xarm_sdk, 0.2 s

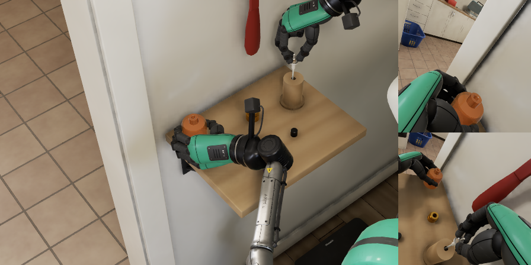R 487 -277 138, 5 3 -100, 87 49 6, 4, tips 15 37 125, 24 56 126, 7 55 125, -10 40 60, -21 39 55. L 602 -57 43, 77 -49 -40, -54 -84 0, 44, tips 14 -14 124, 21 -72 125, 4 -74 126, -12 -74 122, -27 -88 110. Camera -20 659 1083, 43 -51 -74, -80 -59 -6
right.set_servo_cartesian([487.4, -277.0, 138.2, 176.4, -0.1, 119.3])
right.set_gripper_position(34)
right.move_thumb(14.9, 36.7, 124.7)
right.move_index(24.4, 56.5, 125.6)
right.move_middle(6.6, 54.6, 125.2)
right.move_ring(-9.8, 39.8, 60.3)
right.move_little(-21.4, 39.3, 54.9)
left.set_servo_cartesian([601.6, -57.2, 43.3, 179.7, -66.3, -32.2])
left.set_gripper_position(394)
left.move_thumb(14.3, -13.6, 124.3)
left.move_index(20.6, -72.2, 125.2)
left.move_middle(4.2, -73.9, 125.7)
left.move_ring(-12.1, -73.8, 121.7)
left.move_little(-27.2, -88.1, 109.6)

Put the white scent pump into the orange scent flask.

right.set_servo_cartesian([486.9, -277.0, 159.2, 176.6, -0.2, 119.3])
right.set_gripper_position(0)
right.move_thumb(16.1, 43.2, 122.8)
right.move_index(23.5, 52.8, 124.7)
right.move_middle(6.4, 52.8, 124.4)
right.move_ring(-9.8, 40.8, 59.0)
right.move_little(-21.1, 39.7, 54.2)
left.set_servo_cartesian([578.7, -53.1, 43.2, 180.3, -66.6, -43.2])
left.set_gripper_position(264)
left.move_thumb(14.8, -42.4, 118.4)
left.move_index(20.2, -56.4, 121.3)
left.move_middle(4.1, -63.2, 122.3)
left.move_ring(-11.4, -68.3, 120.5)
left.move_little(-27.3, -88.9, 109.6)
